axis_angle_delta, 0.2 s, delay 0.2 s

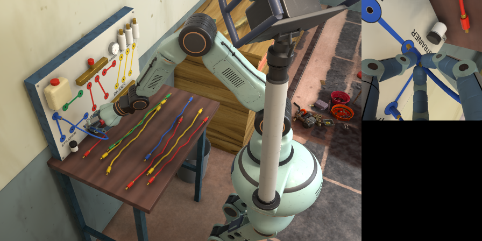R 620 201 965, 71 37 -60, -57 81 -17, 6, tips 0 -15 147, 9 2 145, -8 2 145. Base. Camera -132 911 1948, 32 -64 -70, -89 -45 1

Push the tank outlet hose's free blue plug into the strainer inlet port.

position: -0.9 7.4 -2.4; rotation: 0.33 -0.90 0.29 27.6; gripper: 0.0; thumb: 0.0 0.3 -0.1; index: -1.1 -0.3 -0.6; middle: 1.1 -0.2 -0.6
base: 0.0 0.0 0.0
